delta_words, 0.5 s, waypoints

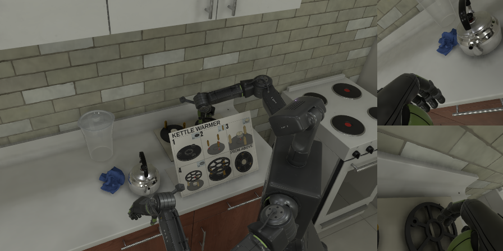R 129 1107 1406, 3 100 -1, 33 0 94, 71, tips 15 4 124, 23 90 125, 6 90 125, -10 40 66, -22 39 60. L -106 1075 764, 1 100 0, 74 -1 -67, 42, tips 15 -18 124, 21 -75 126, 4 -76 125, -13 -76 122, -28 -78 109. Base. Camera 1206, 3 63 78, 100 -5 0

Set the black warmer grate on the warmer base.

R right 18 down 27 away 3 cw 3 tipleft 1 open 1t500500500i500500500m500500500r500500499l500500499 L left 1 open 1t500500500i500500500l500501500 B500500500
